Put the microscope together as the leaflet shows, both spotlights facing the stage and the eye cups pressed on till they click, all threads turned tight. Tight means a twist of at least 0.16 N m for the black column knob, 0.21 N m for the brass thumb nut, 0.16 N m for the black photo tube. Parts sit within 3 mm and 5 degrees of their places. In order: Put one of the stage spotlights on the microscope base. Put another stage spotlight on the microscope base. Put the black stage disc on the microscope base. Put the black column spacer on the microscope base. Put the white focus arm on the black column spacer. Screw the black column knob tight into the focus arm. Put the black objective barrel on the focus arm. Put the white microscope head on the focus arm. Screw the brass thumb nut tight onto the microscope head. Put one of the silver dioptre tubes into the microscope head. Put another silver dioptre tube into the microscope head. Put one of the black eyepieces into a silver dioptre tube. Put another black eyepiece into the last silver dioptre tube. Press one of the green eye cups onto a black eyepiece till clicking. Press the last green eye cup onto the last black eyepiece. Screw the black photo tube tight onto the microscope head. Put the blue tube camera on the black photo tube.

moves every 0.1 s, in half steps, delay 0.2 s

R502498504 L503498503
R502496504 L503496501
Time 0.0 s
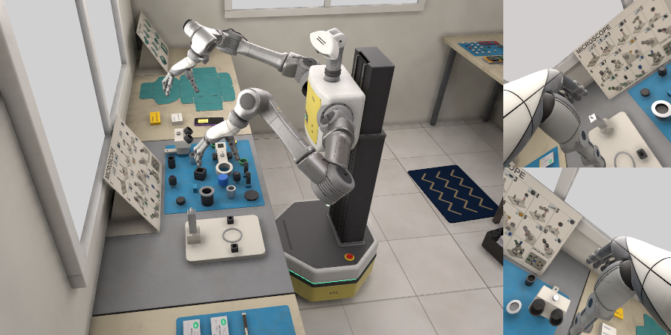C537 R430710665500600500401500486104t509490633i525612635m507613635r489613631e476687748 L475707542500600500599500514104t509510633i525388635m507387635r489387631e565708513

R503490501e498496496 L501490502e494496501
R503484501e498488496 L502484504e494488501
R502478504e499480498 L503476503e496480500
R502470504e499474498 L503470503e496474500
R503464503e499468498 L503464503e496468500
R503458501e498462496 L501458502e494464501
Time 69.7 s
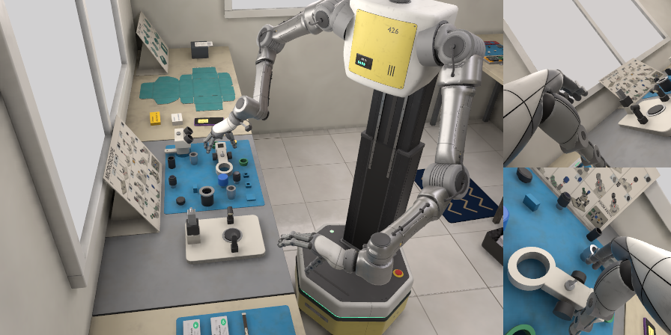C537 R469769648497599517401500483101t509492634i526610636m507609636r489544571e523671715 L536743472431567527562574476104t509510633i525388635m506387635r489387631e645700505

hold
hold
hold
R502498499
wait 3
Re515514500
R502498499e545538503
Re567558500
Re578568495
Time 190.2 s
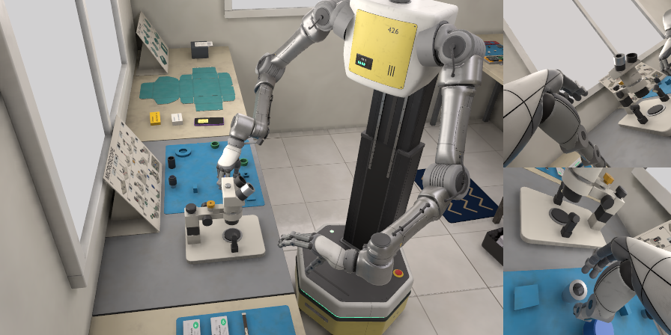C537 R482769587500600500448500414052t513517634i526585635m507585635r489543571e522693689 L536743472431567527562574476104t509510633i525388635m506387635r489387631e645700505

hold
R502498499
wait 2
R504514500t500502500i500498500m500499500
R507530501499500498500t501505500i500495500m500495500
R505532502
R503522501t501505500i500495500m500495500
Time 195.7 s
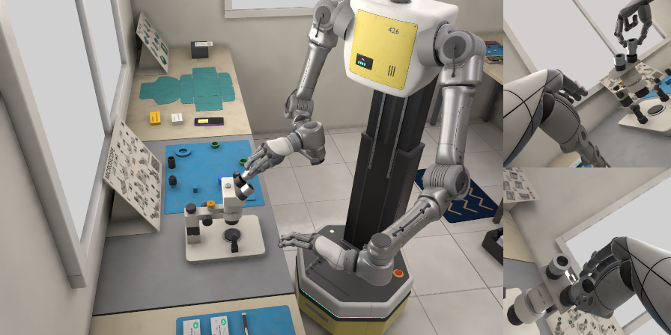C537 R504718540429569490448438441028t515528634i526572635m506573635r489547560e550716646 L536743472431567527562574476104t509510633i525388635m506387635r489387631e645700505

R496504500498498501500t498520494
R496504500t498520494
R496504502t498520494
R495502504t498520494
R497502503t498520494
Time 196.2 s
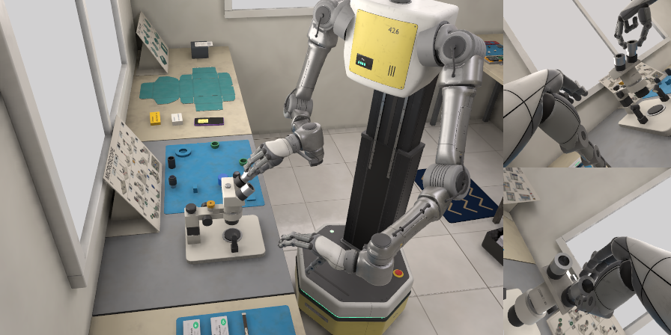C537 R503719539429569489449438441029t515528634i526572635m507573635r489547560e549716646 L536743472431567527562574476104t509510633i525388635m506387635r489387631e645700505

R496502502t498520495
R494504501t498520495
R494504501t497520495
R494504501t498520494
R492506501t498520494
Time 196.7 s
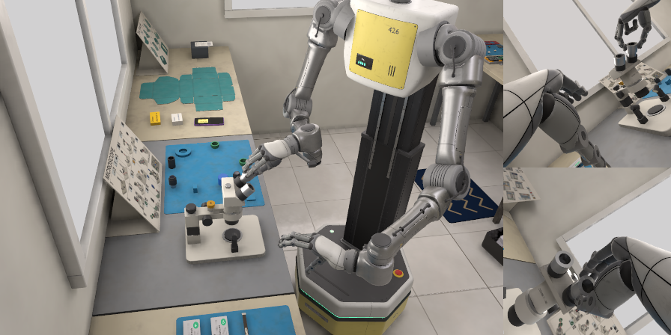C537 R502720539429569489448438441029t515528634i526572635m507573635r489547560e548716646 L536743472431567527562574476104t509510633i525388635m506387635r489387631e645700505

R492506501t497520494
R494506501t497520494
R494504502t497520494
R496502502t497520494
Rt497520494
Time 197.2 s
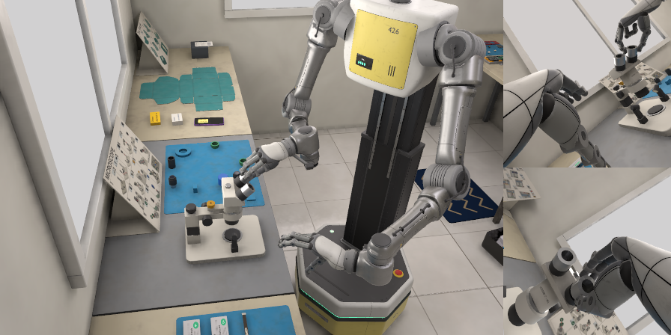C537 R500722539429569489448438441029t515528634i526572635m507573635r489547560e547716646 L536743472431567527562574476104t509510633i525388635m506387635r489387631e645700505

R499500503t497520494
Rt497520494
Rt497520494
Rt497519495
Rt498510498i499495499m500495498
R501498502t500501500i500500501m500499500
Rt500499500i500501500m500501500
hold
Rt500499500i500501500m500501500
Ri500501500m500501500
Rt499496500i500506500m500506500
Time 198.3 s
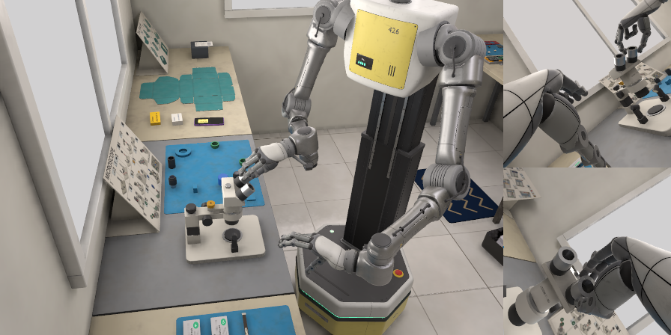C537 R499723539429569489449438441033t514525634i526574636m507575636r489547560e547716646 L536743472431567527562574476104t509510633i525388635m506387635r489387631e645700505

Rt499491500i500509500m500509500r500498505
R509490505t499492500i500508500m500507500r500497507
R523476508t499496500r500497507
R532470523501498497500t500501500r500499506
R533474551501494493500t500501500e506502545
R518490577503488488500r500500503e493494581
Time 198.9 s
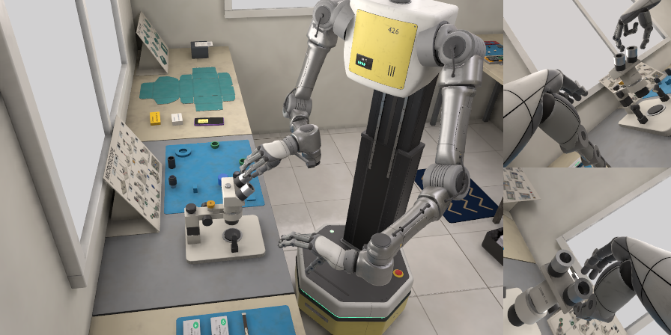C537 R503719541429570489448438440049t513518634i526583636m507583636r489543568e549716647 L536743472431567527562574476104t509510633i525388635m506387635r489387631e645700505

R497512590506480482500e477482608
R483526592508474477500e462468620
R477530588509472476500e451456619
R474534583509472476500e444442613
R473538579511474476500e437430607
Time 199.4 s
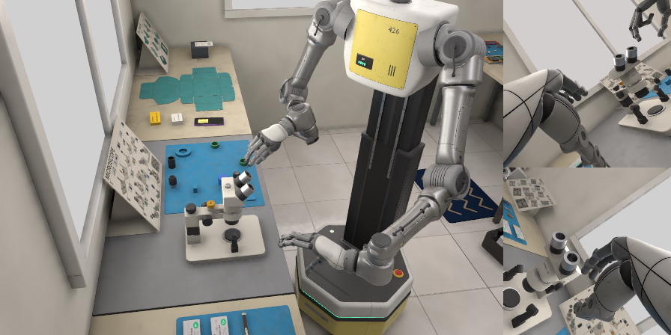C537 R504723562445581481452451428049t513518634i526583636m507583636r489543571e543710676 L536743472431567527562574476104t509510633i525388635m506387635r489387631e645700505

R472538577512474477500e435418597
R471540575513474479500e433410587
R471544575515472478500
R472546573517472478500
R471548569517472478500
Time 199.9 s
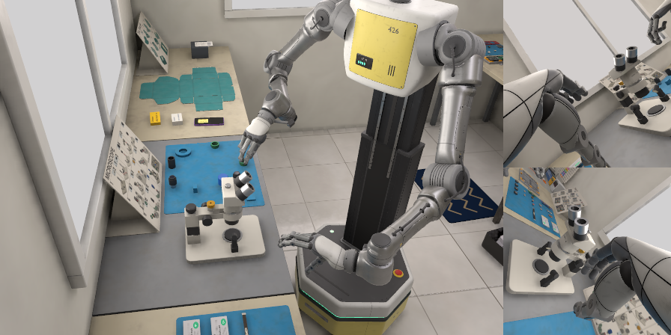C537 R498733580466592480462467414049t513518634i526583636m507583636r489543571e530693698 L536743472431567527562574476104t509510633i525388635m506387635r489387631e645699505

R470550567517474480500
R473554564518474481500
R474556561518472481500
R474558557516474482500
R476560550517478484500
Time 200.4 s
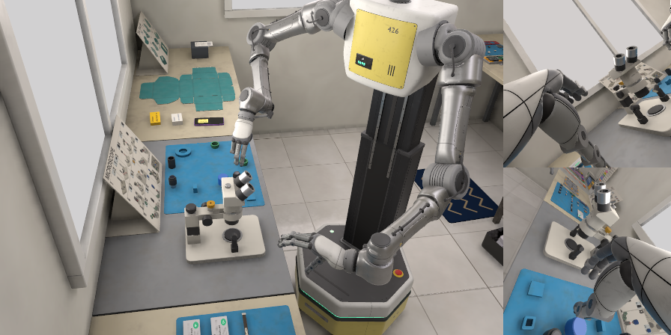C537 R491749600490599490484489402049t513518634i526583636m507583636r489543571e509663708 L536743472431567527562574476104t509510633i525388635m506387635r489387631e645699505

R481560541515482489500
R487554530510488493500
R494546518
R499536507502498499500
R502522504
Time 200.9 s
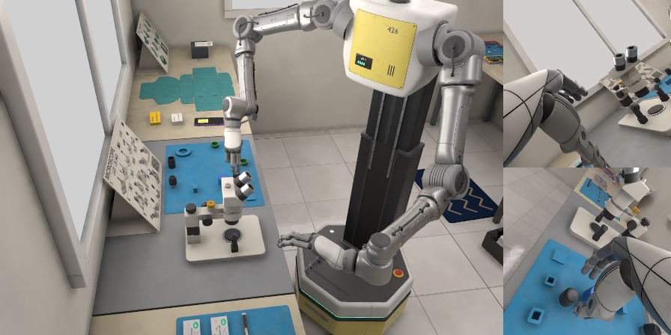C537 R487765611500600499497499400049t513518634i526583636m507583636r489543571e499656700 L536743472431567527562574476104t509510633i525388635m506387635r489387631e645700506

R504508500
hold
hold
R502498499
R503510501t501504500i500495500m500496500
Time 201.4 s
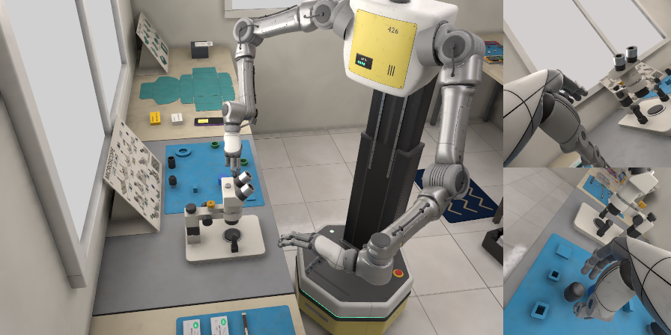C537 R487768611500600500498500400049t513518634i526583636m507583636r489543571e499659699 L536743472431567527562574476104t509510633i525388635m506387635r489387631e645700505

R505528502t501505500i500494500m500494500
R507536501502500499500t501505500i500494500
R506532499t501504500i500494500m500494500
R502520499t501504500i500494500m500494500
R503508501t501504500i500493500m500494500
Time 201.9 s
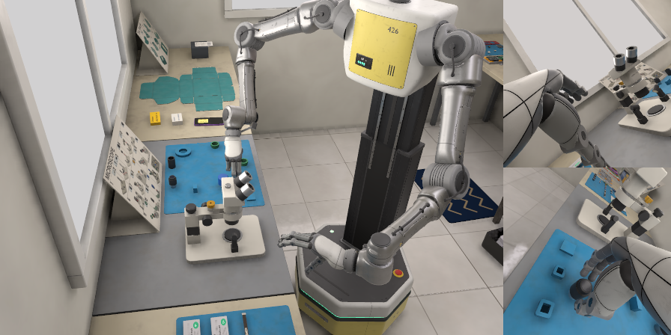C537 R487775611501600500498500400037t514523634i526576636m507577636r489543571e500663697 L536743472431567527562574476104t509510633i525388635m506387635r489387631e645700505

Rt501504500i500493500m500494500
Rt501504500i500493499m500494499
Rt500500499i499498499m500499499
Rt501509498i499496498m500497498r500500499
Rt502518496i498493498m499494498r500500497
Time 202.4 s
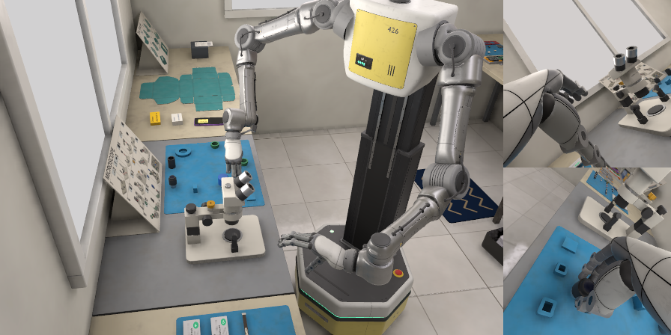C537 R487776611500600500498500400027t514526634i526568636m507570636r489543571e501665696 L536743472431567527562574476104t509510633i525388635m506387635r489387631e645700505

R502498499t502523494i498489497m499491497
Rt502521494m499490496r500500497
Rt502521494i498487496m500489496r500500497
Rt501520494r500500497
Rt501520494r500500497
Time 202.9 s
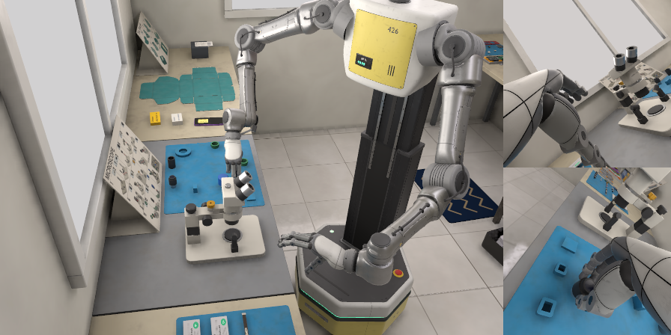C537 R487776611500600500498501400024t515529634i526569636m506570635r489543567e501665696 L536743472431567527562574476104t509510633i525388635m506387635r489387631e645700505

Rt501521494r500501497
Rt501521494r500501497
Rt501521494r500501497
R504496498t501521494
Rt501521494r500501498
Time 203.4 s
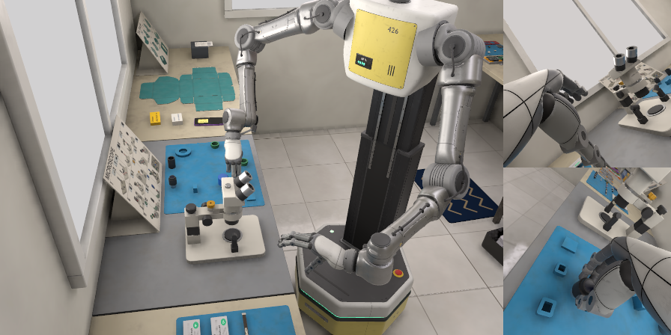C537 R487776611500600500498500400024t515529634i526568636m507569635r489544563e501665696 L536743472431567527562574476104t509510633i525388635m506387635r489387631e645700505

Rt501521494
Rt501521494r500502499
Rt501521494
R502496499t501521494
R502482499t501521494
R503466497498500501500t501521494
R508446488497504503500t500521494
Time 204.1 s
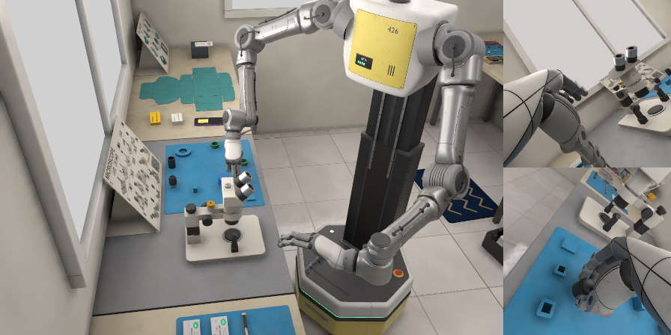C537 R487775611500600500498500400024t515529634i526568636m507569635r489547560e501665696 L536743472431567527562574476104t509510633i525388635m506387635r489387631e645700505

R516432476493508505500t500521494
R525422461489514509500t500521494
R532418447486520513500t500521494
R535420439483524516500t500521494e557556526
R535426435481526517500t500521494e561572511
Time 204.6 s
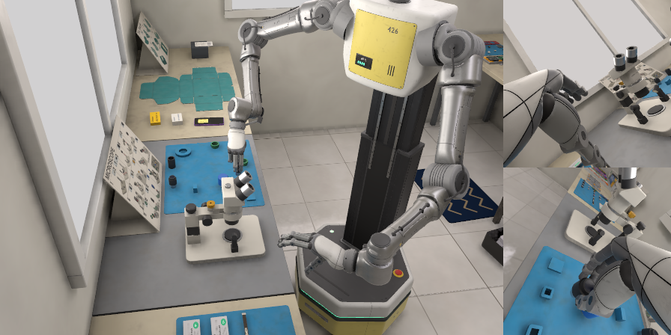C537 R490759604495600495490494401024t515528634i526568636m507569635r489547560e504662703 L536743472431567527562574476104t509510633i525388635m506387635r489387631e645700505

R537430430482526519500t500521494
R538432425482526519500t500521494
R539436423483528520500t500521494
R541438422485528522500t500521494
R543440418485526522500t500521494
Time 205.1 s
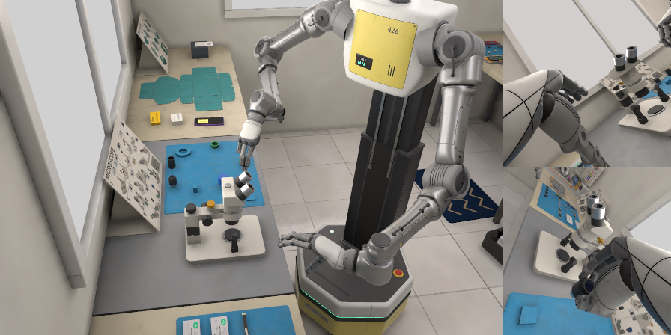C537 R498740585477596483469476408024t515528634i526568636m507569635r489547560e520681704 L536743472431567527562574476104t509510633i525388635m506387635r489387631e645700505

R542442415485526522500t500521494e562594400
R541446413488526523500t500521494e559584383
R540448411488526523500t500521494e559572373
R539452409489526524500t499521494e558560366
R539454407491526524500t499521494e555546364
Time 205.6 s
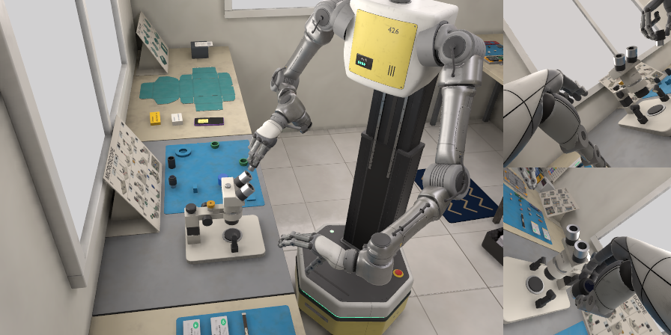C537 R507724563454587480455458421024t515528634i526568636m507569635r489547560e537706682 L536743472431567527562574476104t509510633i525388635m506387635r489387631e645700505

R536456406491526524500t499521494e548530362
R532460408492524523500t499521494e520512363
R526468413494520518500t499521494e492496375
R514476420495514513500t499521494i499488497e492488395
R499490437497508508500t499521494e496488425
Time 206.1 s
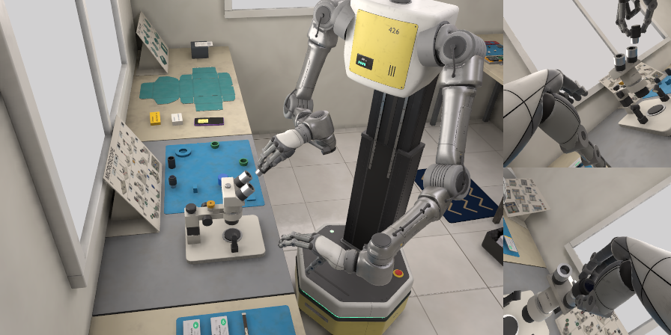C537 R515712535432572488448441438024t515528634i526568636m507569635r489547560e548716640 L536743472431567527562574476104t509510633i525388635m506387635r489387631e645700505

R487506455t499521493
R482514477501500502500t499521494
R482514493t499521494i497489496
R487508501t499521494
R495502504t499521494
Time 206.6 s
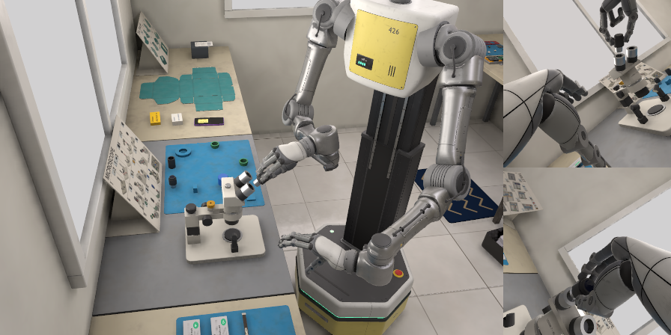C537 R512713524428569491448438441024t515528634i527568636m507569635r489547560e547714628 L536743472431567527562574476104t509510633i525388635m506387635r489387631e645700506

Rt499521494
Rt499521493
Rt499521493
Rt499521494
Rt499521494
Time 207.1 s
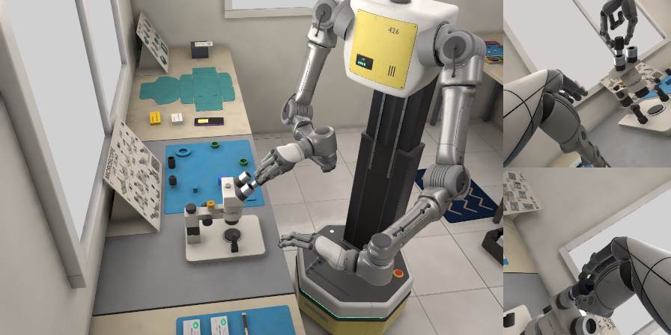C537 R511713524428569490448438441024t515528634i526568636m507569635r489547560e546714629 L536743472430567527562575476104t509510633i525388635m506387635r489387631e645700506

R498500505t499521494
Rt499521494m499491496
R500498504t499521494
Rt499521494
Rt499521494
R498498501501502497500t498521494m500491497
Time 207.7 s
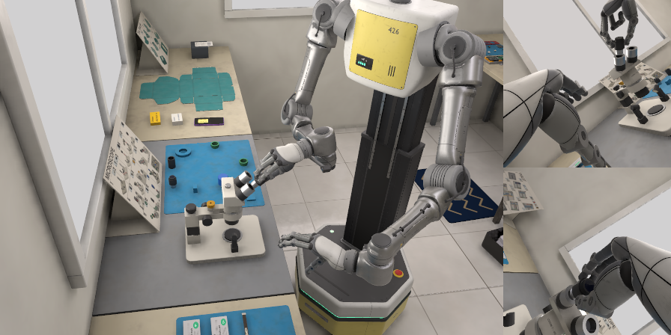C537 R511714525428569490448438441024t515528634i526568636m506569635r489547560e546714629 L536743472431567527562575476104t509510633i525388635m506387635r489387631e645700506

R493500499504504494500t498521494
R490500498504504494500t498521494
R494500501503502497500t498521494
R496502502t498521494
R496502502t498521494
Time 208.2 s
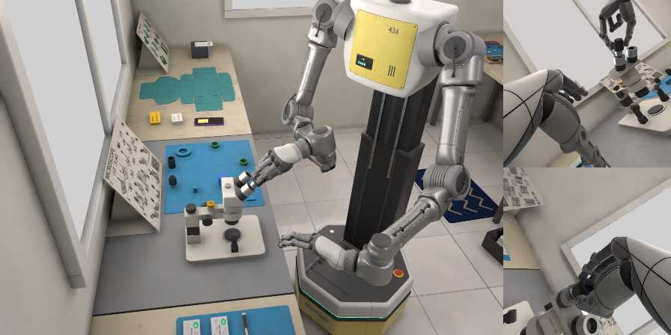C537 R509714524431572494445442440024t515528634i526568636m507569635r489547560e547713627 L536743472431567527562574476104t509510633i525388635m506387635r489387631e645700506

R494502502t498521494
R495502504t498521494
R494504502t498521494
R494504502t498521494
R493504503t498521494
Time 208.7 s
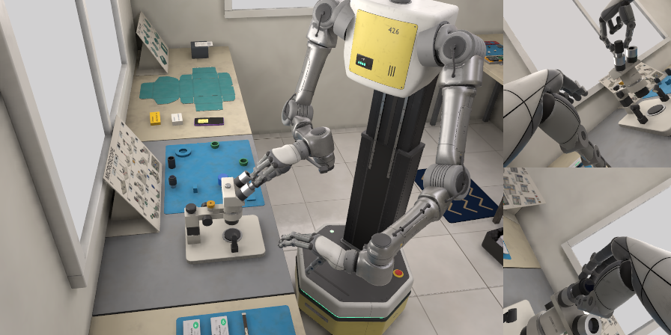C537 R508715524431572494445442440024t515528634i526568636m507569635r489547560e546713627 L536743472431567527562574476104t509510633i525388635m506387635r489387631e645700506

R493504503t498521494
R494506501t497521494
R494506501t497521494
R494504502t497521494
R495502504t497521494
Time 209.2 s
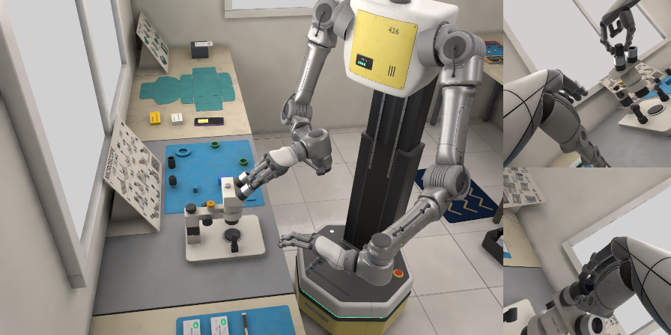C537 R507717523431572494445442440024t515528634i526568636m507569635r489547560e546713627 L536743472431567527562574476104t509510633i525388635m506387635r489387631e645700506

R497500503t497521494
R499500503t497521494
Rt497521494
Rt497521494
Rt497521494
Rt498512497i499494498m500495498
Rt500501500i500499500m500499500
R502498504t500499500i500501500m500501500
hold
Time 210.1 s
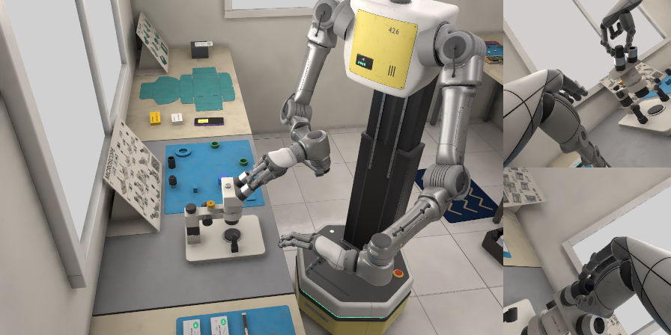C537 R506718523431572494445442440025t515528634i526568636m507569635r489547560e545713628 L536743472430567527562575476104t509510633i525388635m506387635r489387631e645700506

Rt500500499i500501500m500501500
Rt500499500i500501500m500501500
Rt499496500i500505500m500505500
Rt499492500i500511499m500510499r500498505
R506490504t499491500i500512499m500511499
R520476507t499495500m500508500r500499506
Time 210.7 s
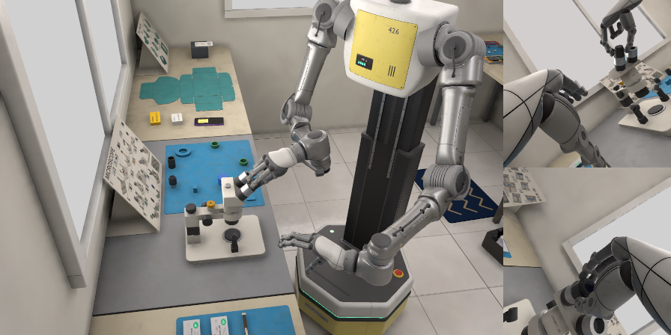C537 R506718524431572494445442440033t514524634i526572636m507573636r489547560e545713628 L536743472431567527562575476104t509510633i525388635m506387635r489387631e645700506

R530464515t500499500r500499506
R529452533499502498500t500502500r500499505e509504507
R508458553500504496500r500499504e482500523
R468480572502504490500e452494545
R434502580503506486500e462498560
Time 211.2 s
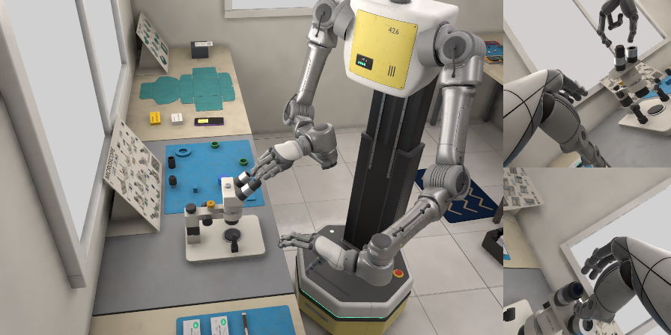C537 R511711527431572494444442441049t513518634i526583635m507583635r489544569e548714628 L536743472430567527562575476104t509510633i525388635m506387635r489387631e645700506

R418514578502508484500e481500562
R419520574503510481500e485498556
R420524571503510481500e477494553
R419528570501510482500e474492552
R417530566501510482500e475490548
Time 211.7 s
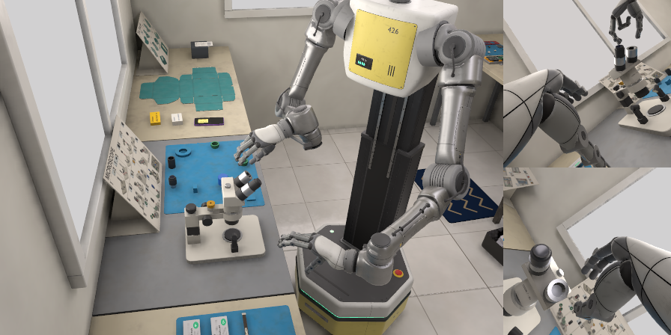C537 R494713548443582499432453444048t513519634i526583635m507583635r489544571e539713647 L536743472431567527562574476104t509510633i525388635m506387635r489387631e645700505

R415532565501510482500e474488546
R416534564500510480500e473486544
R418536563498510481500e474484541
R418538563498508481500
R417540561498508481500
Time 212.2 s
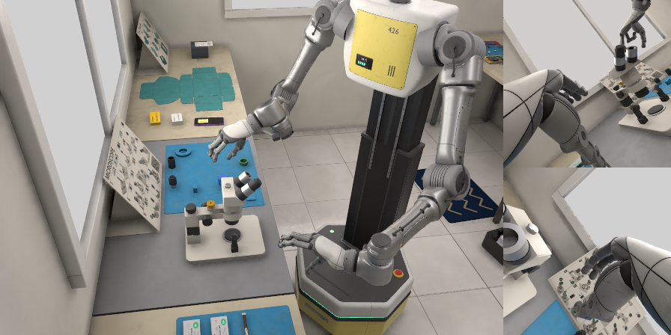C537 R475721564457590504421465449048t513519634i526583635m507583635r489544571e534711657 L536743472431567527562574476104t509510633i525388635m506387635r489387631e645700505

R417542561498510481500
R419542561497510482500
R420546558497510482500e468478522
R422548557497508482500
R421552555497508482500
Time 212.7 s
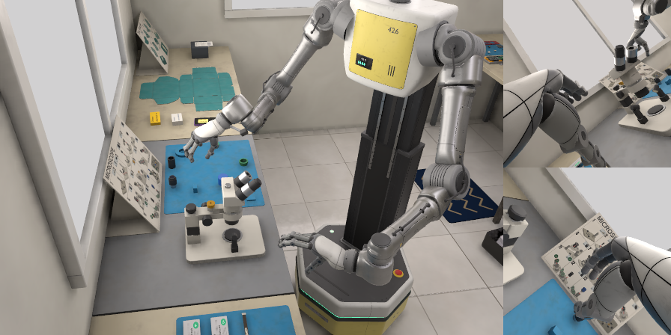C537 R453733580475597505412479457048t513519634i526583635m507583635r489544571e528706667 L536743472431567527562574476104t509510633i525388635m506387635r489387631e645700506

R423556555495510483500
R427560553495510483500
R433562546496508485500
R443562540498506490500
R457560531498504494500
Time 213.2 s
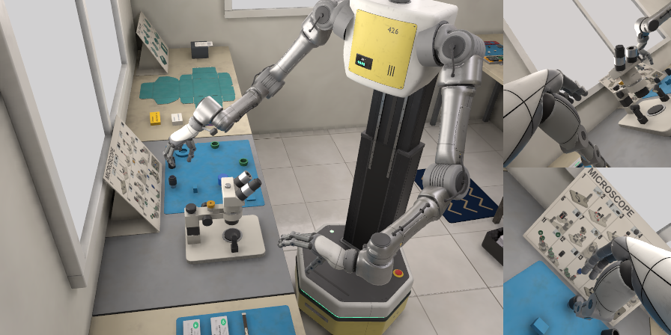C537 R433749595493600502407494465048t513519634i526583635m507583635r489544571e520700669 L536743472431567527562574476104t509510633i525388635m506387635r489387631e645700506

R473556523498502496500
R486548513
R497538503
R502524499
hold
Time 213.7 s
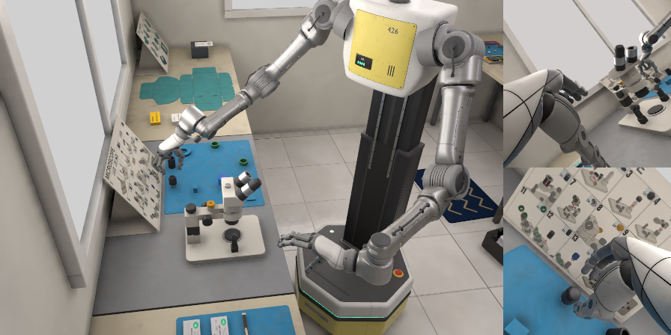C537 R422766603501600500405501468048t513519634i526583635m507583635r489544571e515699664 L536743472431567527562574476104t509510633i525388635m506387635r489387631e645700506

hold
hold
R503498501
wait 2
R504496498
hold
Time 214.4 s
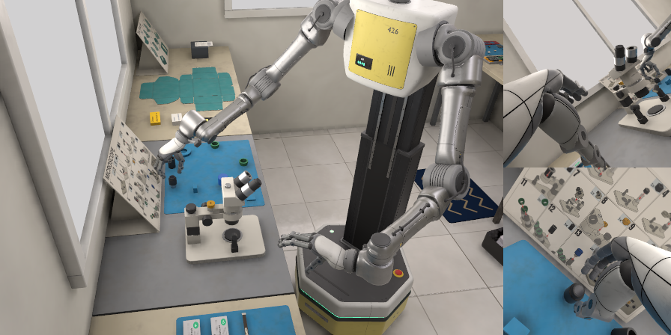C537 R422768603500600500405500468048t513519634i526583635m507583635r489544571e516699663 L536743472431567527562574476104t509510633i525388635m506387635r489387631e645700506

hold
R502498499
hold
R502500499t500501500m500498500
R503516501t501504500i500496500m500495500
R503532501m500495500
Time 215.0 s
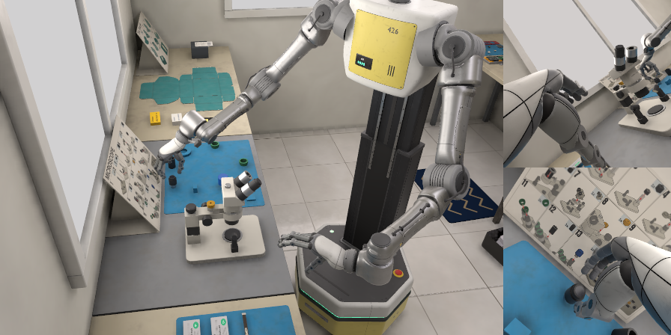C537 R422768603500600500405500468047t513519634i526583635m507583635r489544571e516699663 L536743472431567527562574476104t509510633i525388635m506387635r489387631e645700506

R503536501t501504500i500496500m500495500
R503528501t501503501i500496501m500495500
R503516501t500503501m500495500
Rt501503500i500496500m500495500
Rt501505500i500494500m500495500
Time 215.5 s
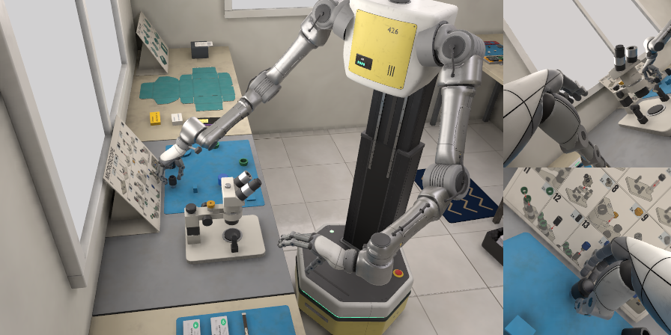C537 R422776603500600500405500468036t514524634i526577636m507575635r489544571e516700659 L536743472431567527562574476104t509510633i525388635m506387635r489387631e645700506

Rt501506500i500494500m500495500
Ri500495500m500495500
Rt500499500i500494500m500500499
Ri500494499m500500499
Rt501507498i499498499m500496498
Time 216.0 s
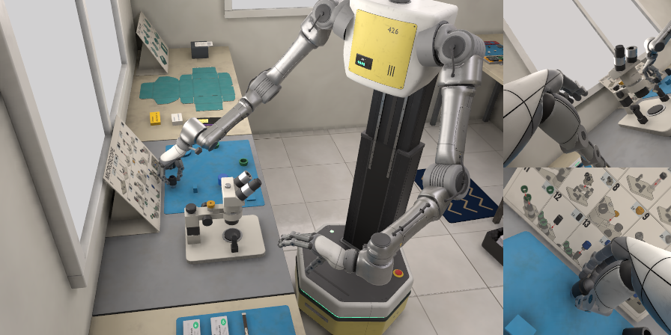C537 R422776603500600500405500468027t515528635i526570636m507570636r489544571e516700658 L536743472431567527562574476104t509510633i525388635m506387635r489387631e645700506

Rt502517496i499496498m500492498r500500498
Rt502518496r500500497
Rt502518496i499493498m500492498r500500497
Rt502517496m500491497r500500497
R502496499t502517496i498492498r500500497
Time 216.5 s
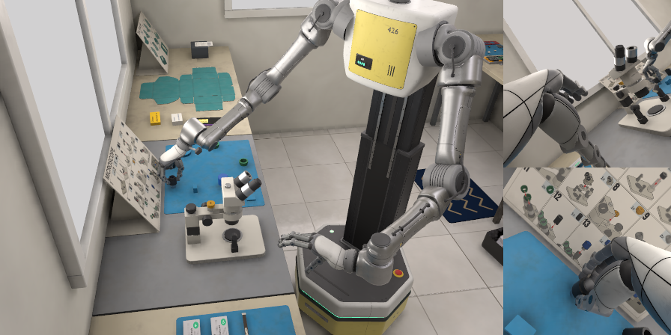C537 R422776603500600500405500468024t515529634i526569635m507570636r489544569e516700658 L536743472431567527562574476104t509510633i525388635m506387635r489387631e645700506

R502482499t502517496m499490496r500500497
R506464498t502517496r500500497
R514444496501500502500t502517496r500501497e498494527
R526428489501498506500t502518495r500501497e503496533
R541418478502494510500t502520494i499491497m500489496r500501497
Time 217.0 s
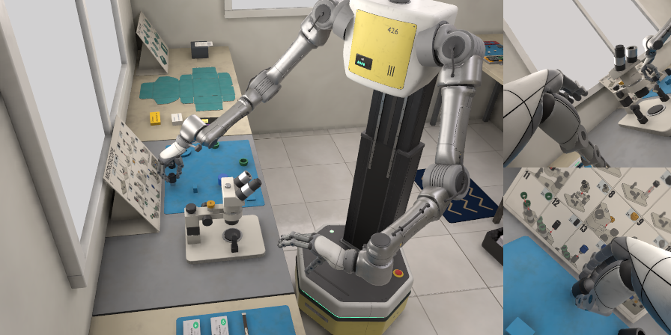C537 R423769602499600500405499468024t515529635i526569636m506570636r489544564e517700662 L536743472431567527562574476104t509510633i525388635m506387635r489387631e645700506

R558416469504492515500t502522493i499490496m500488495r500501498
R569418462506492519500t502523493i498489497m500487495
R575424457504490520500t502523493r499502499
R579430455504490520500t502523493
R583436456504490520500t502523493
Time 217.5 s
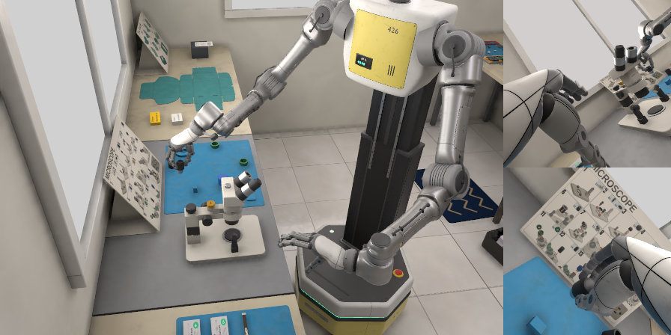C537 R435750595486599503408488462024t515529634i526569635m507570635r489545561e523702669 L536743472431567527562574476104t509510633i525388635m506387635r489387631e645700506

R586440452502490521500t502523493e531518496
R585444450503490523500t502522493e529518492
R587446450503490523500t502522493
R589450449501490522500t501522493
R591452448501488522500t501523494
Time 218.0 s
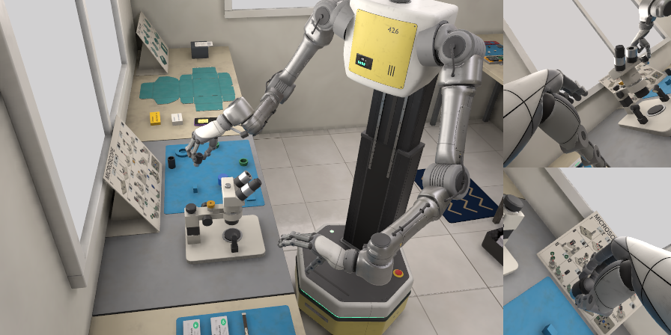C537 R458732580464593504417470453024t515529634i525569636m507570635r488547560e534708669 L536743472431567527562574476104t509510633i525388635m506387635r489387631e645700505

R591454448501488522500t501523494e528518475
R591458448501490522500t501523493e527516471
R590460446499490522500t501523493i499490497e529516466
R591460444496490521500t501523493e530516463
R591464444496490521500t501523493e529514461
